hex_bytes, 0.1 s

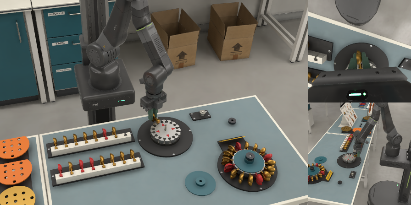R 34 1267 1376, -1 100 1, 78 0 63, 14. Base. Camera 1313, 2 65 76, 100 -3 0

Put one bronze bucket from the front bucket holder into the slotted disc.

8027FE820800800800FEF800800800
